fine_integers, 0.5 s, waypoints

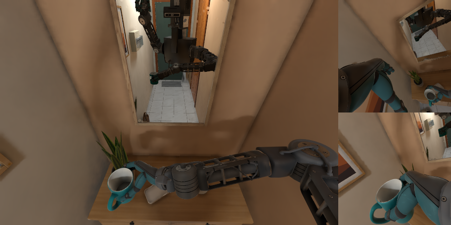R 500 1 530, 5 88 -48, 100 -6 0, 70, tips 15 5 124, 20 90 125, 4 91 125, -13 90 121. L 454 72 1022, -1 0 -100, -100 0 1, 96, tips 15 12 123, 21 -106 124, 4 -106 125, -13 -107 122. Base. Camera 237 -40 991, 71 -37 -59, -46 -89 0
49988,79,53032,-16174,-15311,-9669,7027,1463,498,12444,2027,8999,12520,375,9052,12515,-1277,9022,12142,45440,7195,102218,22179,-22185,-115,9600,1507,1200,12308,2109,-10564,12424,399,-10618,12530,-1253,-10690,12154,0,0,0

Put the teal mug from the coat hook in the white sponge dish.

50060,23,48082,-16178,-15304,-9666,5533,1614,3903,11948,2022,7125,12435,395,7975,12429,-1203,8439,12143,45437,7194,97226,22179,-22183,-121,9600,1506,1200,12308,2109,-10564,12424,399,-10618,12530,-1253,-10691,12154,0,0,0
